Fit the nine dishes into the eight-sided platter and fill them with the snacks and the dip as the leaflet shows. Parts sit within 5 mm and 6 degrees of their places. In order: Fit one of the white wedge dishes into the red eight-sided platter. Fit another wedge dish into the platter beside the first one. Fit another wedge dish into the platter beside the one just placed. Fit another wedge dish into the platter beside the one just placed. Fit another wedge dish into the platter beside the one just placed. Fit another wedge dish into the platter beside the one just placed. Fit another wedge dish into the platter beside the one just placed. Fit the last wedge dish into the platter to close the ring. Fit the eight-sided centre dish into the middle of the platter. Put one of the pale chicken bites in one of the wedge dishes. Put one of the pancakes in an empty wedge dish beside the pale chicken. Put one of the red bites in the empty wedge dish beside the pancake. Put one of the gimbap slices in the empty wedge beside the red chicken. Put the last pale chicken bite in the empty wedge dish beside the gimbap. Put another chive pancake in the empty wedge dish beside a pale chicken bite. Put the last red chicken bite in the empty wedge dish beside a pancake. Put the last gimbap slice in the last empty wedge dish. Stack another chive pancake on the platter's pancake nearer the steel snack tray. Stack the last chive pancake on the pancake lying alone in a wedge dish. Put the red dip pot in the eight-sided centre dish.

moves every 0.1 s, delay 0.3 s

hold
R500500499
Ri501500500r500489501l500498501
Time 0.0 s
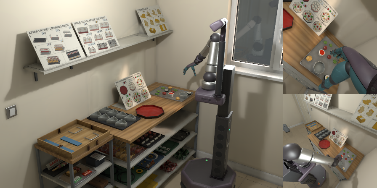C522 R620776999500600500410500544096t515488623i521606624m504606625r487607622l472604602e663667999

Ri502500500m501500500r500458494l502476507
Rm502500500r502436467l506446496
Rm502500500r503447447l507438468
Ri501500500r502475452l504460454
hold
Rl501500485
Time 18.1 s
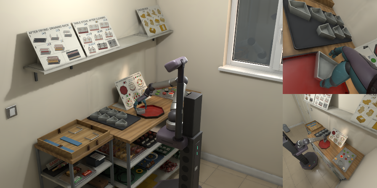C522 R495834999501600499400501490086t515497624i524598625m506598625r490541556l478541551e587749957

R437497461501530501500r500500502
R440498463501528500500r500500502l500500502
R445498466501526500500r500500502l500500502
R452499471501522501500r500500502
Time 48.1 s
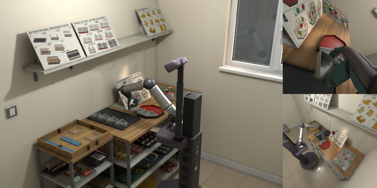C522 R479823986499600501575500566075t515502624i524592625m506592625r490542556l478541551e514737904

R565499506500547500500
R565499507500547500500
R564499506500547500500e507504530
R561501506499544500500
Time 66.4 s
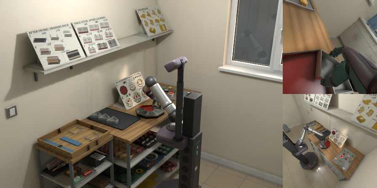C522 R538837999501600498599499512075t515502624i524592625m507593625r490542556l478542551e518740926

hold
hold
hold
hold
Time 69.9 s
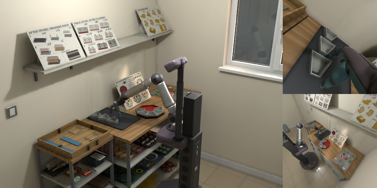C522 R438828951501600501421500561089t515495624i524599625m506599625r490540566l479539559e529727907

R501500501
hold
hold
hold
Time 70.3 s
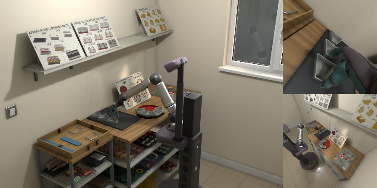C522 R434830949500600500417500556089t515495624i524599625m506599625r490540566l479539559e527729910

hold
R502499501500499500500
hold
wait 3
R502509499
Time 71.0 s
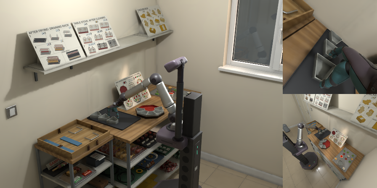C522 R434831949500600500417500556089t515495624i524599625m506599625r490540566l479539559e528729910

R503517498
R503523498499501500500
R502521499
R502514500
hold
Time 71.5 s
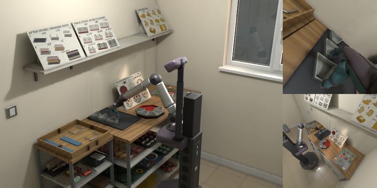C522 R435833949500600500417500556089t515495624i524599625m506599625r490540566l479539559e526729910

hold
hold
Rt500506500i500494500m500494500
Rt500512500i500488500m500488500
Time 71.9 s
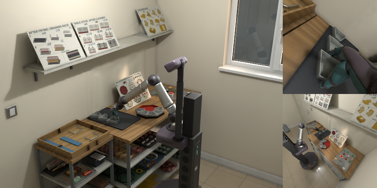C522 R435838949500600499417501556088t515495624i524599625m506598625r490540566l479539559e524731910

Ri500488500m500488500
Rt500501500i500501500m500501500
Rt500510502i500500501m500499500r500500499l500500499
Rt501519501i500496501m500495499r500500497l500500497
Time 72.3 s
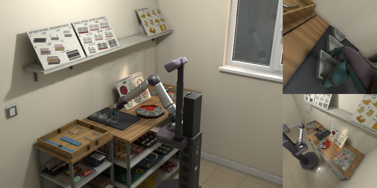C522 R435839949500600499417501556077t515500624i524592625m506592625r490540566l479539559e523731910

R501497500t501523500i499489501m500490499
R501489500m500489499r500500497
R502478501i499488500m500488499r500500497l501501498
R506464504501503501500l501501498e521489499
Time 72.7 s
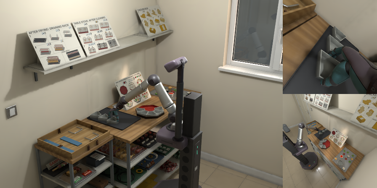C522 R435838949500600499417501556076t515502625i524593626m506593625r490540564l479540557e523731910

R514457509500508501500r500500497l501501498
R530463522500516500500r500500497l500500498
R547475534500524500500
R559488544500529500500r500501497l500500498
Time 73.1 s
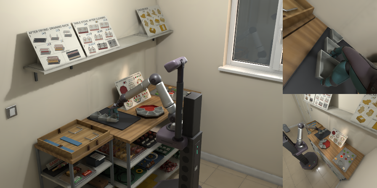C522 R436831949500600500418500558075t515502625i523592625m506592625r490540561l479540555e527729910

R565495548500532500500
R567498551500533500500
R568499551500533500500r500501499l500501499
R567499551500533500500
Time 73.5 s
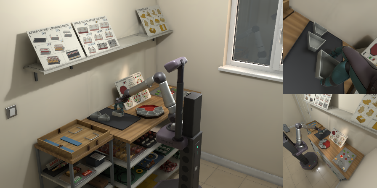C522 R450824960499600500436500577075t515502625i524592625m506592625r490540558l478541553e535725906

R568499550500533499500
R567499550500533499500r500501499
R568499551501533499500
R567499551501532500500
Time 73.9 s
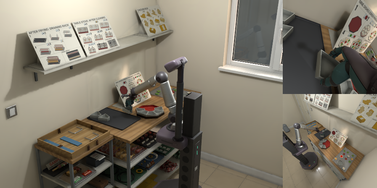C522 R471824976499600499468500595075t515502625i524592625m506592625r490541557l478541551e539723903

R567499551501533500500
R567499550500533500500
R566499549500532500500
R563499546500530499500
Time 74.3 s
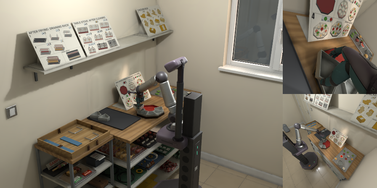C522 R493823993499600500504500600075t515502625i524592625m506592625r490542556l478542551e539723904

R558500542500528499500
R550502537500524499500
R542504531500520500500e492511526
R531508523501514500500
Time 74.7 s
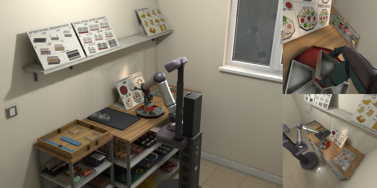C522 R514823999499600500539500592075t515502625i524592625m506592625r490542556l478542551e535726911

R521511515501510500500
R512510508
hold
hold
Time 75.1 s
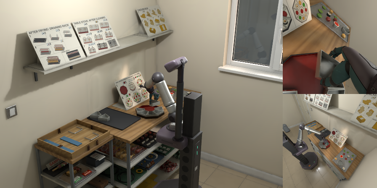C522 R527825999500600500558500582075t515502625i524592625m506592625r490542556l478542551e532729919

hold
hold
hold
hold
R500500498
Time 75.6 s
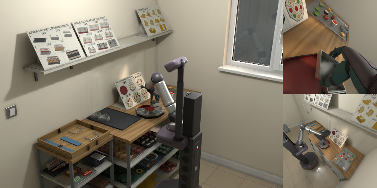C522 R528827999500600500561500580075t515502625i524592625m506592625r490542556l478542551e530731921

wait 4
R500502500499500501500
R500507500
R500514500
R500520500
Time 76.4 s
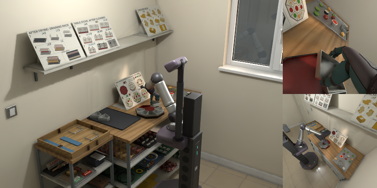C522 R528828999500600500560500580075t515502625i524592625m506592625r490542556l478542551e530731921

R501521500
R503518500
R505512501
R507507501
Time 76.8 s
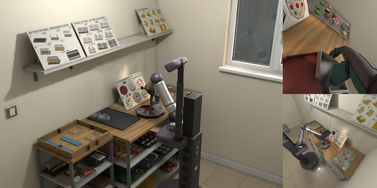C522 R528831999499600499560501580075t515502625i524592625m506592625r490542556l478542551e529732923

R507504502
R506502502
R504502501
R502502500
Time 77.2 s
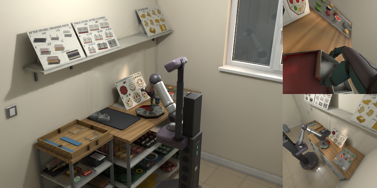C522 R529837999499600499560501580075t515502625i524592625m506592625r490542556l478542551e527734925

hold
hold
hold
R501500500t499516500i500492501m500492500r500501500
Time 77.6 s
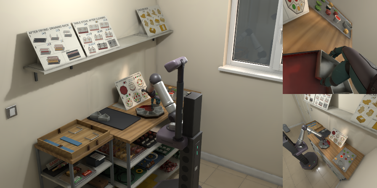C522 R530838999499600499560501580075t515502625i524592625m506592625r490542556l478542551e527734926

R501501500t500505500i500497500m500497500
R501500500t500499500i500501500m500501500r500499500
R501497499t500497500i500503500m500503500r500499500
R501488499500499500500t500496500i500505500m500505500
R498478498500497500500
R487470493500491500500m500503500r500499502l500499501
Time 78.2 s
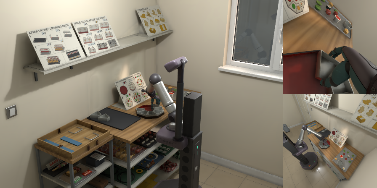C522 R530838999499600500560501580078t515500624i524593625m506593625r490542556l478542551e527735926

R471468485500485500500i500501500r500498503l500499504
R452476475500478500500t500499500i500501500m500501500r500499506l500499503
R437486467500474500500l501499506
R427494463500471500500r500500503l501499504
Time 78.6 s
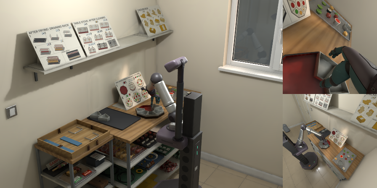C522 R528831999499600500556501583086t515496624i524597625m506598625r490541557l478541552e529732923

R423498461500470500500r500500502l501499504
R422498460500469500500r500500502
R422499460500469500500
R423499460500469501500r500500502l500500501
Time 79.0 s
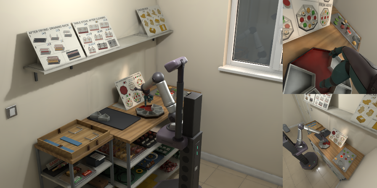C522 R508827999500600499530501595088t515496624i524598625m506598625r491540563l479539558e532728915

R422499460500469501500
R423499460500469501500e495503503
R422499460500469501500
R423499461500469501500
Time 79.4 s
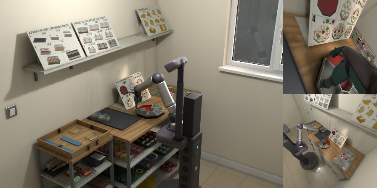C522 R483827997500600499496501600088t515495624i524598625m506598625r491540565l479539559e532727910

R423499461500469501500
R423499461500469501500
R424499461500469501500
R427499463500471501500
